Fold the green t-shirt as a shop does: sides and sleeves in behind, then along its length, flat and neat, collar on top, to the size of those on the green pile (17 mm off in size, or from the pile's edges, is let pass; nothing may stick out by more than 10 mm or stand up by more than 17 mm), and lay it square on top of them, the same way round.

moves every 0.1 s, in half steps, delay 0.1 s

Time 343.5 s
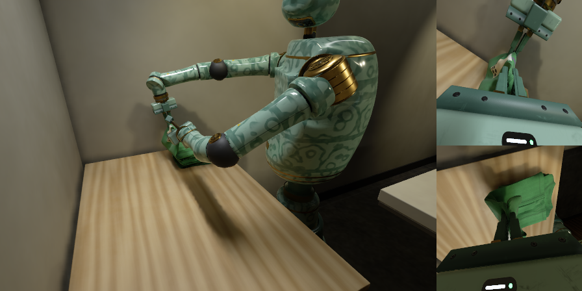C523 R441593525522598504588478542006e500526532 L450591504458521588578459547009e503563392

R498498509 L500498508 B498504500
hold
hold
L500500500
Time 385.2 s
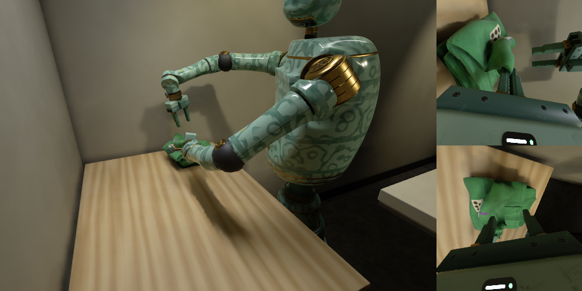C523 R459592531523597509559479578062e510518557 L462606506477521595512404524004e507568395

R535504501492462500505
R537506501491462498500
R539510498493462498505
R536512497493462498500
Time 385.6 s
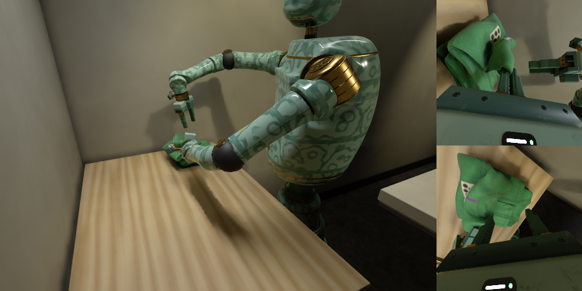C523 R465592531521597509538483591067e514517562 L462606506477521595512404524004e507568395

R534516497493462498505
R531518498491462498500
R528520497491462498504
R524522498494462500500
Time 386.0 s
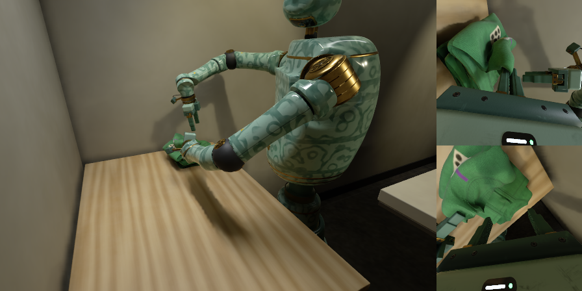C523 R472596531519598510511488599077e517518567 L462606506477521595512404524004e507568395

R522524498494464500505
R520526497494466500500
R516526498493468498503
R512528497494468500500
